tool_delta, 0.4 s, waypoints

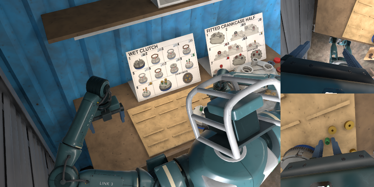R 358 1089 923, 1 100 0, 96 0 29, 27. L -171 789 587, 1 100 1, 92 -1 39, 110. Base. Camera 1126, -4 73 69, 100 6 0

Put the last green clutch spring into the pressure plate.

R500500500500500500473 L500500500
